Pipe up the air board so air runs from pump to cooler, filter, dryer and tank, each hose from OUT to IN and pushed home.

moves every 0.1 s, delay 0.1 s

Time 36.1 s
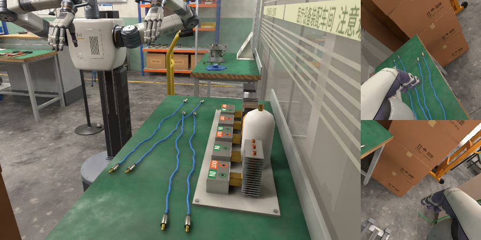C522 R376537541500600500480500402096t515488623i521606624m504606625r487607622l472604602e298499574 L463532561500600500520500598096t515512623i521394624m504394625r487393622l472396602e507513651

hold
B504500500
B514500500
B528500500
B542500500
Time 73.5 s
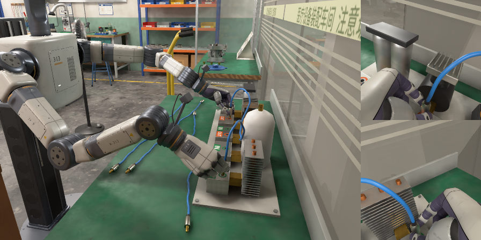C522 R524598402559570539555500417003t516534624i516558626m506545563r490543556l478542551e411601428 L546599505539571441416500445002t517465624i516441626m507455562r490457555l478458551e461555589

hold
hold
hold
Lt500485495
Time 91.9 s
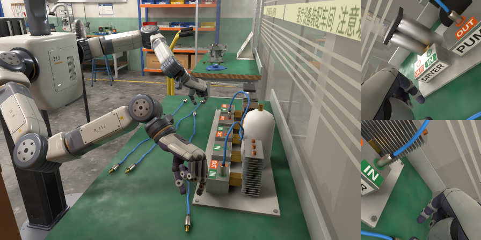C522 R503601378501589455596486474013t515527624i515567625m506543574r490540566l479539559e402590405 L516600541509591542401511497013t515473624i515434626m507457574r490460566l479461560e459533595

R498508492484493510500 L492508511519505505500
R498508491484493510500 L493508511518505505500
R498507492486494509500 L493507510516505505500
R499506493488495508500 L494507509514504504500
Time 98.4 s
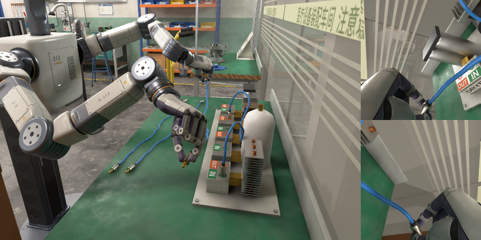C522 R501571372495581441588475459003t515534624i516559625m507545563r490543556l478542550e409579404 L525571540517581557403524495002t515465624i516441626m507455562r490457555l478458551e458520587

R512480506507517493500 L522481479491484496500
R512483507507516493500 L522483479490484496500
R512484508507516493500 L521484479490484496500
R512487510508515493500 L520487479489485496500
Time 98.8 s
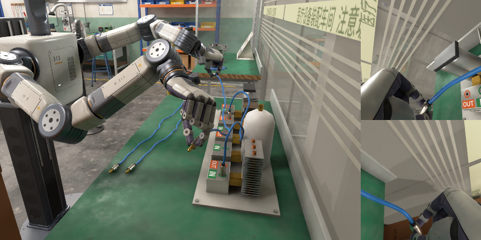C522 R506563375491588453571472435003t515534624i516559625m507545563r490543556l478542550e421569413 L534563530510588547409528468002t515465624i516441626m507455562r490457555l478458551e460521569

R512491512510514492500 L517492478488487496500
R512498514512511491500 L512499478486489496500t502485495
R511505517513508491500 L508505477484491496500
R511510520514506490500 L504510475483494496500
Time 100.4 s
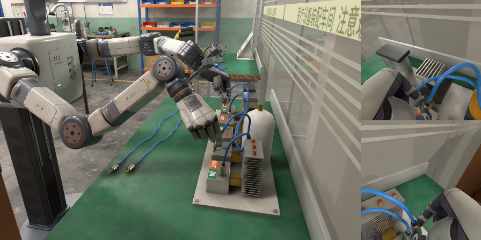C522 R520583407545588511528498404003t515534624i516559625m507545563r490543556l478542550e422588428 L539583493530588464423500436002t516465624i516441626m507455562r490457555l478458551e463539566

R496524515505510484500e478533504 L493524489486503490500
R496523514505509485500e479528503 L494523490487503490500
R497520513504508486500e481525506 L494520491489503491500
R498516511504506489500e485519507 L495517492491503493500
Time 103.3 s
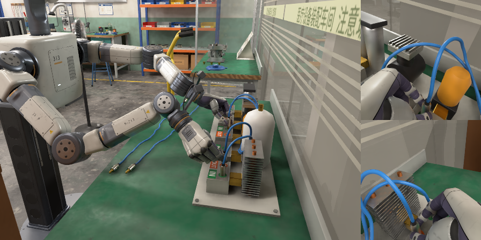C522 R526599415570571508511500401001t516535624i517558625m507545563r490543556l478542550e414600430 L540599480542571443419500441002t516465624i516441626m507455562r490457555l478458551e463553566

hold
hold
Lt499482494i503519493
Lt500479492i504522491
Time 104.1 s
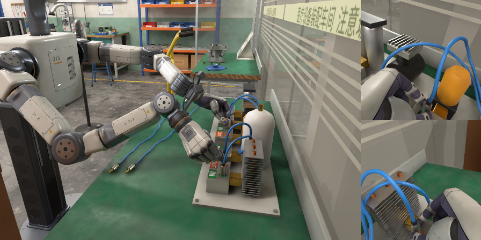C522 R526599415570571508511500401001t516536624i516558625m507545563r490543556l478542550e413600430 L540599480542571443419500441001t516465624i517442626m507455562r490457555l478458551e463553565

R502505502497500500500 L500505499502500498500t503465483
R502505501 L500505499t503466483
hold
R502506500499499501500 L501505499501500499500
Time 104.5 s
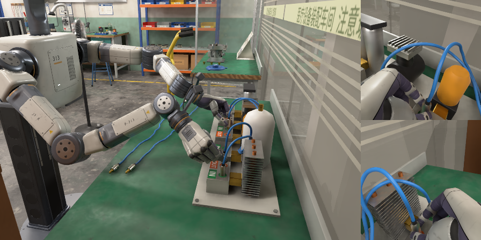C522 R526599415571570506511497401001t516536624i516559625m507545563r490543556l478542550e413600431 L540599480543571444419503441001t516464624i516442626m507455562r490457555l478458551e463553565

R502506500499498500500 L501506499501501499500
R502508500497496500500 L501507499502503498500
R502510500496494500500 L501509499502506497500
R502512500495494500500 L501511500503507496500
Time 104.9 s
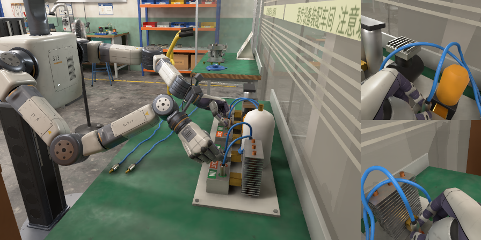C522 R526600415571570506516493401001t516536623i516559625m507545563r490543556l478542550e412601429 L540600479544570444417507444001t517464624i516441626m507455562r490457555l478458551e463554566

R502513499496494501500 L501511500503507497500
R503512499497496501500 L502509499
R503508499 L502508499501502500500
hold
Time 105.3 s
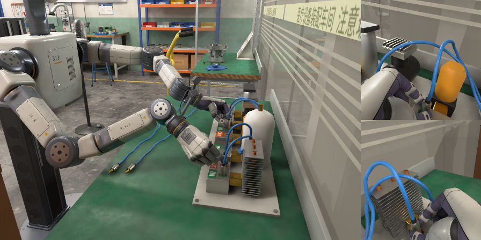C522 R526601415572570507521488403001t517536623i516559625m507545563r490543556l478542550e410602428 L540601480543570443414511449001t518464624i516441626m507455562r490457555l478458551e463555567

L502507499
Rt501531485
Lt500467484i507536480
R502506500 L502506499
R502505500t501524490i505474488 L502504499t500474489i505528487
R501502500t500508497i501491497 L501502499t500491497i502510497
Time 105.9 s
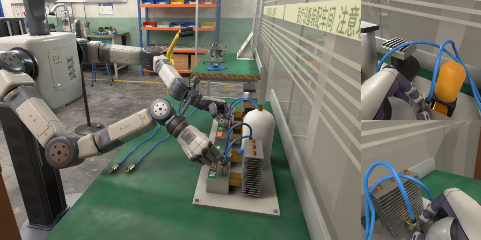C522 R526601415571570507521488403001t517536623i516559625m507545563r490543556l478542550e410602428 L540601480543570443414511450001t517464624i516441626m507455562r490457555l478458551e463555567

R501499500500501500500t500499500i500501500 L501499500500499500500t500501500i500499500e501495498
R501495500501501500500t500497500i500503500 L502496499500498501500t500503500i500497500
R501492500501502500500t501497500i500503500 L502492499500498501500t500504500i499495500
R501489499502502500500t501498500 L501490499500498501500t499505500i499496499m500501505r500502504l500502503
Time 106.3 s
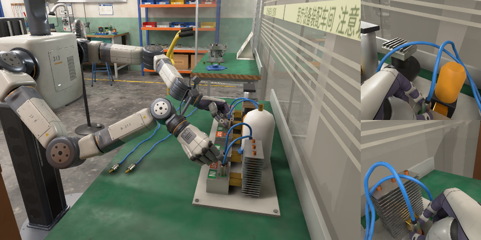C522 R526600415571570507520489403005t517534624i516561626m507545563r490543556l478542550e410602428 L540600480543570444415511449004t517467624i516439626m507455562r490457555l478458551e463553567

R501490500501503501500 L500490500499497501500i499498499m500501504l500501503
R501492500501502501500t499499500m500499505r500498504l500498504 L500493499t499501500i500500499m500501508r500502507l501502506
R501495500501502501500m500499504r500499503l500499503 L501495499500498501500t499499500m500500504l500501503
Rt498499501m500499508r500498507l501498506 Lt499499500i500501500r500500502l501502503
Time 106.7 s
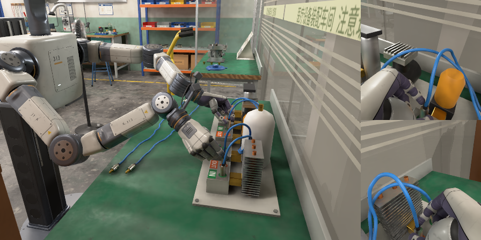C522 R527596415571570506517491402007t517532624i516563626m507544565r490542557l478541552e413600429 L540597479544571445417509445009t516471624i515436625m507457568r490459561l478460555e463551566

R500499500m500500505r500500504l501500503 L500498500m499500502r500500502l501501503
Rr500499503l500500503 Lr500500502
Rm499500502r500500502l500500502 Lm500500502
Rm499500502r500500502 Lm500500502r500500502l500500501
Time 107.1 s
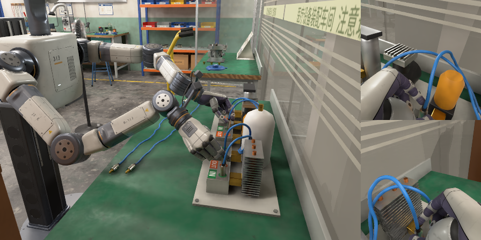C522 R527596415571571506516491402008t516531625i516563626m507544571r490541563l478540557e413600429 L540596479544571445417509445009t516470624i515436625m506457571r490459564l479461559e463551566

Rm500500502r500500502 Lm500500502
Rm500500502r500500502l500500501 Lm500500502r500501501
Rm500500502 L499500500m500500502
Rr500499501
Rr500499501
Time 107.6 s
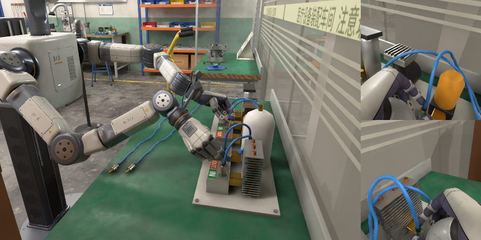C522 R527596415571571506516491402008t515531625i516563626m506543574r490540566l479539559e413600429 L540596479544571445417509445008t516470624i515436625m506457574r490460566l479461559e463551566

Rl501499501
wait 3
L501500500
R499499500 L501499501
hold
hold
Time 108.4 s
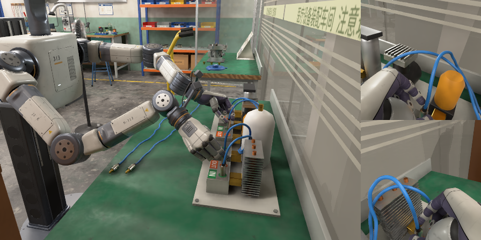C522 R526596415571571506516491402008t515531625i516563626m506543574r490540566l479539559e413600429 L540596480544571445417509445008t516470624i515436625m506457574r490460566l479461559e463551566

hold
Rt499506500i500494500 Lt499495500i500505500
hold
Rt500506500i501494500 Li501505500
Rt500502499 Lt500501500i501506500
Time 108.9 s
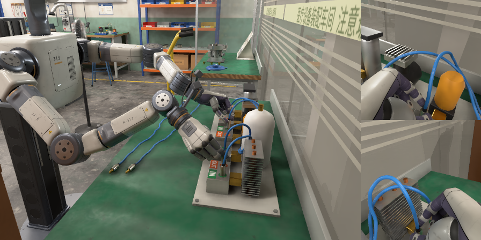C522 R526595415571571506516491402002t515534625i516559626m506543574r490540566l479539559e413600429 L540595480544571445417509445003t515467625i516441626m506457574r490460566l479461559e463551566

Rt501506498i501494498m500500499r500500499 Lt500501500i501506500
Rt501510496i501490496m500500497r500500497l500500498 Lt500496499i500503499
Rt501513496i502488495l501500497 Lt501491498i501505498m500500498r500499498l500499498
Rm500500497r500500497 Lt501490497m500500497r500500497l501500497
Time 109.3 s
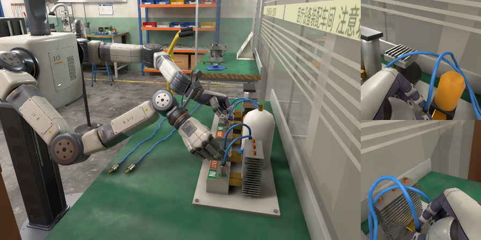C522 R526595415571571506516491402000t516536624i516557625m506544572r490540564l479539558e413600429 L540595480544571445417509445002t515467625i516443626m506457574r490460565l479461559e463551566

R500502499m500500497r500500497l501501497 L500502499t501490498i501507498m500500497l501500497
R501505499m500500497r500500497 L501505499m500500497r500500497l501500498
R501508499m500500497r500500497l500500498 L501508499i501508497m500500497r500500497l500500498
R502511499m500500497r500500497l500500498 L502511499i501510496m500500497l500500498
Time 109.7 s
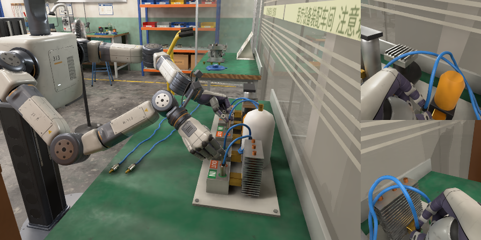C522 R526596415571570506516491402000t516537624i517556625m506544569r490540561l479540555e413600429 L540596480544571445417509445000t516464624i516442626m506457570r490460562l479461556e463551566

R502512499 L502513499t499491497i502511496m500500497r500500497l500499498
Rm500500497r500501498l500501498 L502512499500500501500t498490496i502512496m500500497l501499498
Lt497489496i502512496m500500497r500499497l500499498
R503511498m500500497r500501498l500501498 Lm500500497l500499498
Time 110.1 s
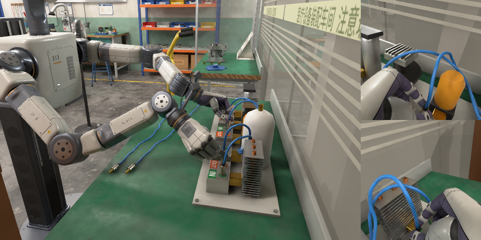C522 R526596415572570506516491402000t517537624i517557625m506544566r490540558l479540553e412600429 L540596480545570444417509445000t518464624i516443626m507457567r490460559l479460553e463552566

Lm500500497
Li502513496m500499498r499499499l500499499
R502509499m500501499r499501499l500501499
R502507500t499510497r499501500
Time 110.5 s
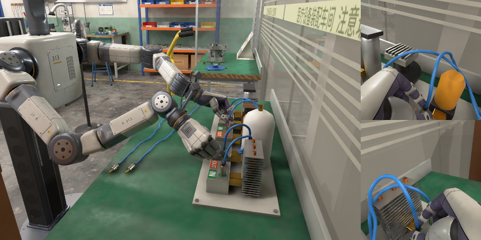C522 R526596415572570506516491402000t517537624i517557625m506544563r490541557l478541551e412600429 L540596480545570444417509445000t518464624i517443626m507456563r490458557l478459551e463552566

R501504500t498506498i500493498m500500502r500500501l500500501e500499497 Lt496489496m500499499r500499499
R501501500t498499499i499501499m500499504r500499504l501498505
R501501500t498494500i498506500m500499509r500499508l500499505
R501501500t498493500i499506500m500499506l501498507
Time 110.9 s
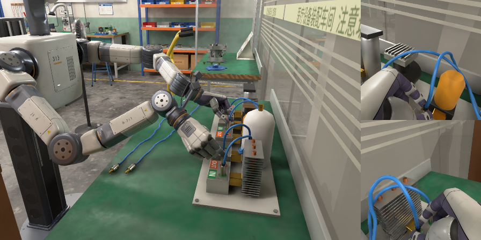C522 R526596415571570505516491402001t517535624i516559625m506543567r490540560l479540555e413600428 L541596479545570444417509445001t518465624i517443626m507455563r490458556l478459551e463552566

Rt498494501i499506501
Rt499497500i499502500m500500502r500500502
Rt499500500m500500502r500500502l500500501
Rt500501500i500499500m500500502
R503501499m500500502
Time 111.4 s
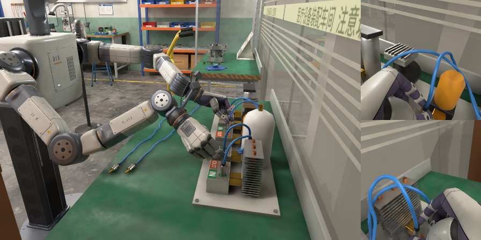C522 R526596415571570506516491402008t515530624i515564625m506543572r490540566l479539559e413600428 L541596479545570444417509445001t518465624i517443626m507455563r490458556l478459551e463552566

R503500499 Lt495489496r500499499
hold
R503501500500500500500
hold
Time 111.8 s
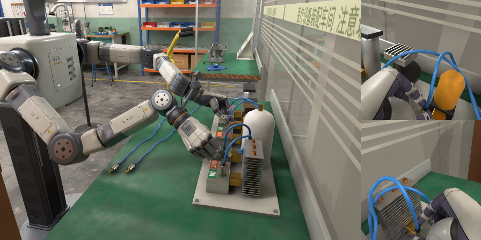C522 R526595415571570506516491402008t515530624i515563625m507543574r490540566l479539559e413600428 L541596479545570444417509445001t517465624i517443626m507455563r490457556l478459551e463552566

hold
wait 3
R502503499
R503504499
hold
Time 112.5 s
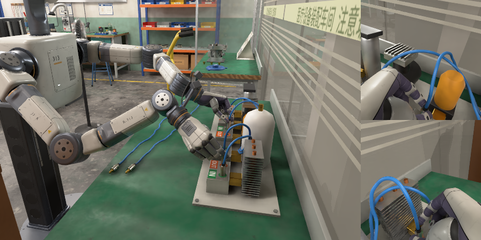C522 R526595415571570506516491402008t515530624i515563625m507543574r490540566l479539559e413599429 L541596479545570444417509445001t517465624i517443626m507455563r490457556l478459551e463552566

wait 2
Lt494489497i501513495
R501501499
R500501499
R500502499
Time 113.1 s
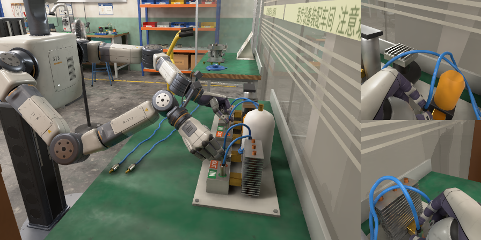C522 R526595415571570505516491402008t515530624i515563625m507543574r490540566l479539559e413599429 L541596479545570444417509445001t517465625i516443625m507455563r490457556l478459551e463552566

hold
hold
Rt500505500i500495500
hold
Rt500505500i500494500
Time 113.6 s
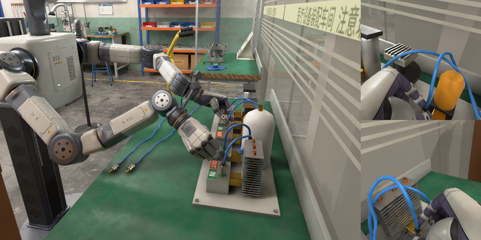C522 R526596415571570505516491402005t515533624i515561626m507543574r490540566l479539559e413600428 L541596479545570444417509445001t516465625i516443626m507455563r490457556l478459551e463552566

Rt501500500i501494500
Rt500501499i500498499
Rt501506498i501495498r500500499
Rt500511497i501492497m500500497r500500497l500500497
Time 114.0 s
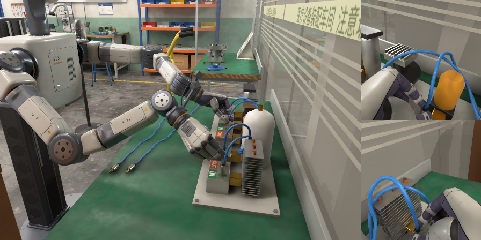C522 R526595415571570505516491402002t515533624i516557626m507543574r490540566l479539559e413600428 L541596479545570444417509445001t516465625i516443626m507455563r490457556l478459551e463552566

Rt500512497i501491497l501500497
R502504499m500500497r500500497
R502507499i502490496m500500497r500500497l501501497
R502510499t500510497i502489496m500500497
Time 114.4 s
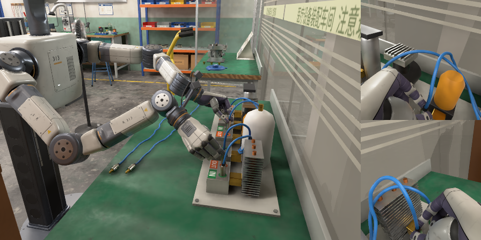C522 R526595415571570506516491402000t516536624i516557625m507543571r490540563l479539557e413600429 L541596479545570444417509445001t516465625i516443626m507455563r490457556l478459551e463552566

R502513499t500511496m500500497r500500497
R502514499m500500497r500500497l500500498
Rm500500497l500500498
Rm500500497r500501497l500500498
